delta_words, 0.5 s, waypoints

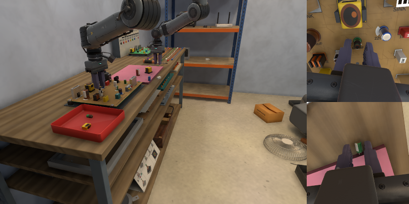R 25 333 1395, 0 100 0, 87 0 -50, 25. L -268 308 863, 0 100 0, 53 0 85, 25. Base. Camera 1127, -1 43 90, 100 3 0

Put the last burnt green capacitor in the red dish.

R down 20 cw 1 L down 18 tipaway 0 B500500500
